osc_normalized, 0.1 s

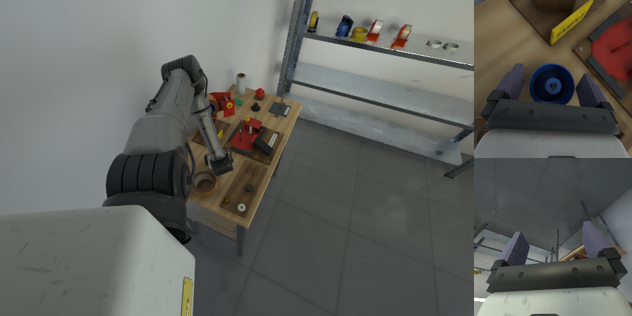R 596 -165 423, 7 10 -99, -98 -16 -8, 94. L 113 615 50, -13 73 -67, 98 17 0, 92. Base. Head 86 54. Camera 165 73 786, 4 58 -81, 100 -7 0

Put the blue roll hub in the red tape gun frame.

[0.000, 0.000, 0.000, 0.000, 0.000, 0.000, -1.00, 0.000, 0.000, 0.000, 0.000, 0.000, 0.000, -0.10, 0.000, 0.000, 0.000, 0.000, 0.000]
